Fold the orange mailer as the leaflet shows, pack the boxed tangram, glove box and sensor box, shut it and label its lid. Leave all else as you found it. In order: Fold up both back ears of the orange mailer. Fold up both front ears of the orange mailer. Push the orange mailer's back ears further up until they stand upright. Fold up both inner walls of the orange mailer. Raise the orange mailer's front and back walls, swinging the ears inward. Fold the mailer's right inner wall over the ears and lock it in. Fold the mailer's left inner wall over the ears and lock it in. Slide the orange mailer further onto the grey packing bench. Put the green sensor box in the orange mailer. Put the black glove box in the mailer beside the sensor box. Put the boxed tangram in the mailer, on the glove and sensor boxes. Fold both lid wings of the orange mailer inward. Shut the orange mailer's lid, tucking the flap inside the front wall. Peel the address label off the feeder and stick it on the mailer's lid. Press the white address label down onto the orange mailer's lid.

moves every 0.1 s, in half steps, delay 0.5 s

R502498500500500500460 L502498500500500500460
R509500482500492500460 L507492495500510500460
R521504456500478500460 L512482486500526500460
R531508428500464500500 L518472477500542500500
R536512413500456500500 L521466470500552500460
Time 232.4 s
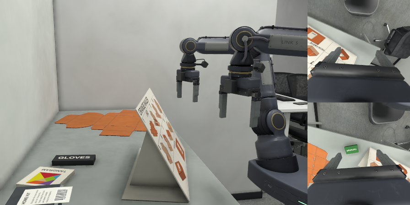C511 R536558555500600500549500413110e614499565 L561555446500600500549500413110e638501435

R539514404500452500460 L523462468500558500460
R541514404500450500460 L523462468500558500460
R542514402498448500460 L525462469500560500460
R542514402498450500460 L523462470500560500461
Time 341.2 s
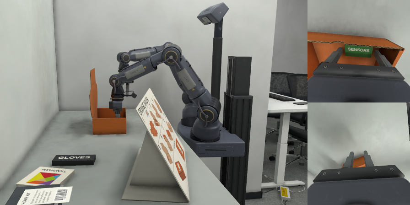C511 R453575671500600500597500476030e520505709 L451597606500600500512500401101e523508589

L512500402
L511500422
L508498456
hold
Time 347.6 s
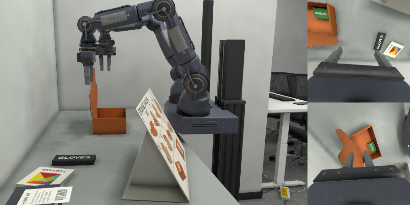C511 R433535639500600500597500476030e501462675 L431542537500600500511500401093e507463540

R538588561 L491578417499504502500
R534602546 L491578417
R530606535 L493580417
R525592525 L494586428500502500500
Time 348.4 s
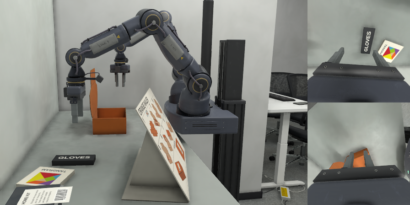C511 R449565668500600500598500478030e510461686 L426574503500600500508500400090e492480526

hold
hold
hold
L501516502499500502486
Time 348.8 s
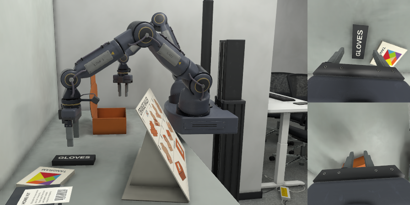C511 R451575671500600500598500478030e507463687 L425592495501600501507501400090e486491521

L501536502
L501552502
L502556501500502500500
L502552501
L502542501500500500478
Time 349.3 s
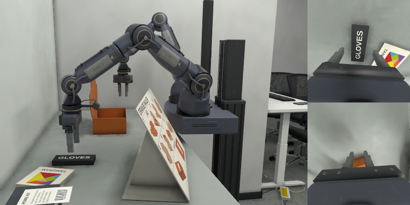C511 R451575671500600500598500478030e507463687 L425593495500600500507500400090e486492520

L502522501
hold
hold
L502498501
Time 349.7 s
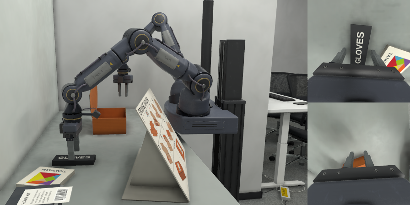C511 R451575671500600500598500478030e507463687 L426604495500600500506500400076e482498519

L502478501
L505454505500502500500
L515430529500514500500
L530424558500528500500
R501500502 L542434585500540500500
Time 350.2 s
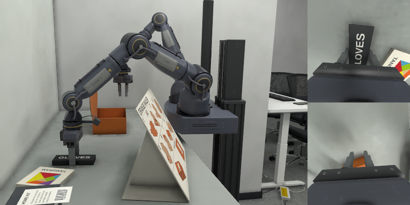C511 R451575671500600500598500478030e507463687 L425608495500600500506500400057e481500519

R501500502 L552450602500548500500
L554462609500550500500
L556464612500552500500
L556466612500552500500
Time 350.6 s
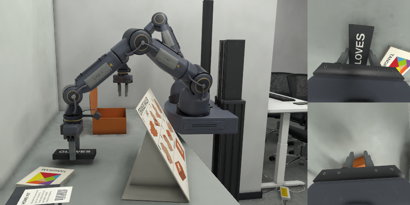C511 R451575671500600500598500478030e507463687 L427599499500600500500500400057e486489521

L554466611501552498500
L548468616501552498500
L540472618500550500500
L526480622500544500500
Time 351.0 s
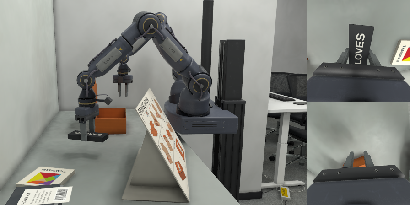C511 R451575671500600500598500478030e506463687 L437589519500600500467500405057e496475528

L513486623501540498500
L500492628502536499500
L490496627502534501500
L484500624500532500500
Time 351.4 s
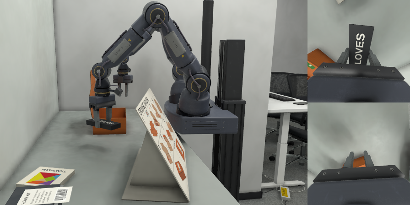C511 R451575671500600500598500478030e506463687 L447583543500600500435500424057e503467535

L484500624500530500500
L482500625502530501500
L482500624502530501500
L482502625500532500500
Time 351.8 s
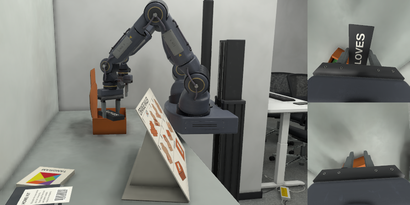C511 R451575671500600500598500478030e506463687 L449580568500600500417500445057e499467544

L483500622500530500500
L485500604502526501500
L490500580502520501500
L495500544
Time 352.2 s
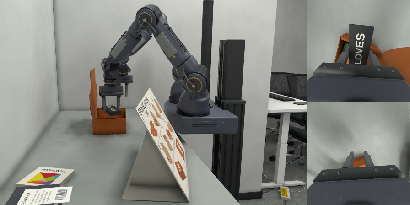C511 R451575671500600500598500478030e506463687 L445581594500600500407500464057e491472557

L500498516
hold
hold
hold
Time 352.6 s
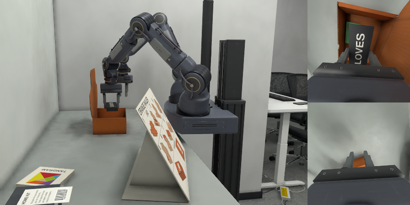C511 R451575671500600500598500478030e506463687 L442581617501600500401501484057e485479570

hold
L502498494
L502498494499502502500
hold
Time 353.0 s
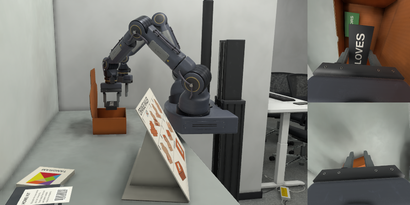C511 R451575671500600500598500478030e506463687 L441581621501600500401501486057e485480572

hold
hold
L489526495
L477556494500502500500
L473586493501504498500
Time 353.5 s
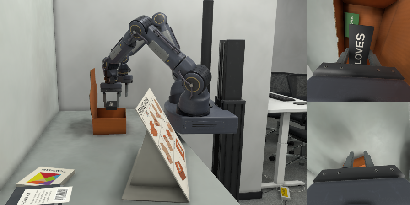C511 R451575671500600500598500478030e506463687 L441581620500600500401500487057e485479571

L478592496
L487588495
L494570498
L499544498
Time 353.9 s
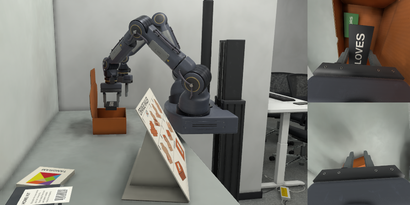C511 R451575671500600500598500478030e506463687 L439585620500600500401500487057e482483572

L501524498499500502512
L502508499
hold
L502500499
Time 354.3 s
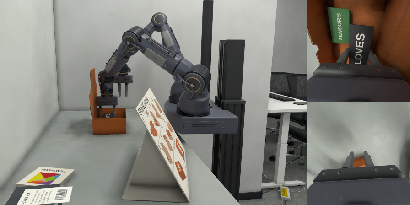C511 R451575671500600500598500478030e507463687 L435603619501600500401501489057e475494576

hold
hold
hold
hold
